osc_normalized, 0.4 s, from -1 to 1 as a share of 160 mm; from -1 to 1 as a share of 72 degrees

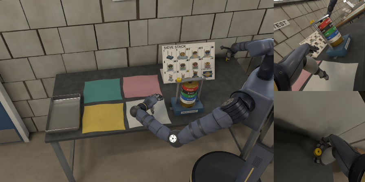R 510 -722 15, 1 0 -100, 51 -86 1, 39, tips 15 19 124, 24 72 126, 6 73 125, -10 40 66, -21 39 60. L 553 206 118, 2 -57 -82, -3 82 -58, 96, tips 15 12 123, 21 -106 124, 4 -106 125, -13 -107 122, -28 -104 102. Base. Camera -143 1088 1324, 51 -51 -69, -73 -69 -3

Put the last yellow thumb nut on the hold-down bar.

[0.000, 0.000, 0.000, 0.000, 0.000, 0.000, 0.44, 0.000, 0.015, 0.001, 0.000, -0.034, 0.000, 0.000, -0.032, 0.000, 0.000, 0.000, 0.000, 0.000, 0.000, 0.000, 0.000, 0.000, 0.000, 0.000, 0.000, 0.000, -1.00, 0.000, 0.000, 0.000, 0.000, 0.000, 0.000, 0.000, 0.000, 0.000, 0.000, 0.000, 0.000, 0.000, 0.000, 0.000, 0.000, 0.000, 0.000]
